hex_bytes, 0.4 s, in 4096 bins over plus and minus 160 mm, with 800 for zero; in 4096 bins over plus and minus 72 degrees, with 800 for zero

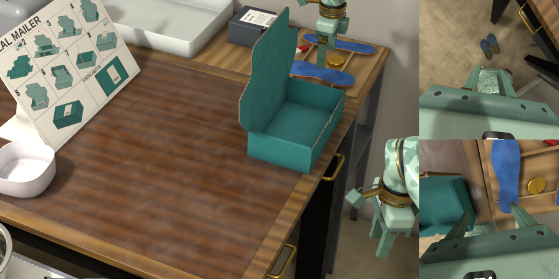R 300 976 1561, -2 100 -1, 40 1 92, 89. L 316 985 899, -9 100 0, -7 0 100, 38. Base. Camera 1101, -1 63 78, 100 1 0

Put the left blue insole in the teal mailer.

9B5AC49EF7FB7FA83F2A6800800800800800800A6E800800800
